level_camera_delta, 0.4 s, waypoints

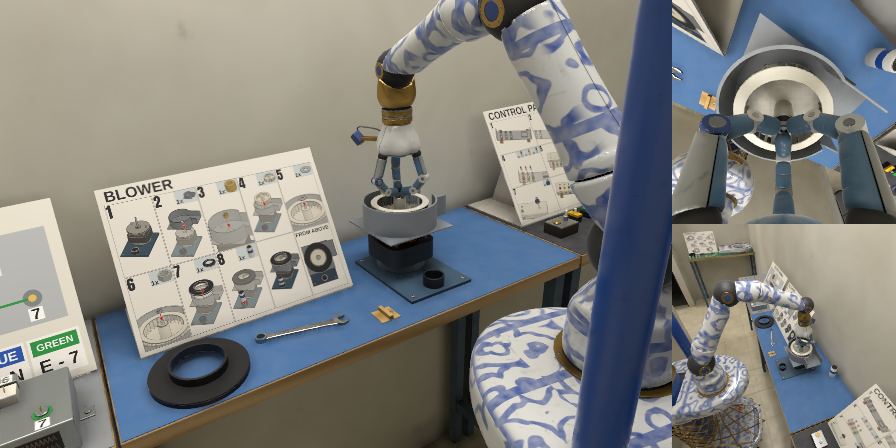R 107 364 988, 1 100 0, 86 -1 52, 8, tips 0 -12 132, 11 5 132, -10 5 132. Base. Camera 1351, -3 39 92, 100 7 0

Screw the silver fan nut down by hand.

R500501500501603500492t500505497i493496495m507496495 B500500500
